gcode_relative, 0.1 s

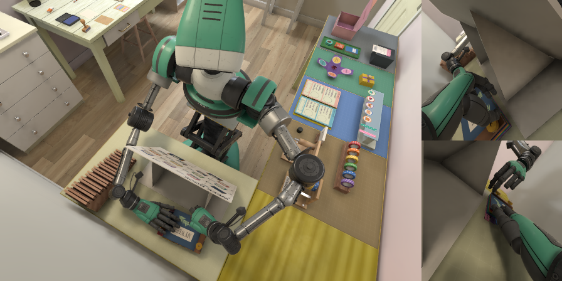R 566 85 774, -6 37 -93, -10 92 38, 30, tips 55 104 75, 27 143 97, 4 153 102, -18 145 97, -40 123 85. L 489 239 854, -7 -11 -99, 10 99 -11, 30, tips 15 -25 124, 24 -70 125, 6 -70 125, -10 -40 66, -21 -39 60. Base. Camera 620 309 1739, -44 -23 -87, -54 84 5

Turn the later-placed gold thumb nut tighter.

T1 G91 G1 X0.0 Y0.0 Z0.0 A0.0 B0.0 C0.0 S14.5
T2 G91 G1 X3.9 Y5.6 Z-0.2 A0.0 B0.0 C0.0 S31.8
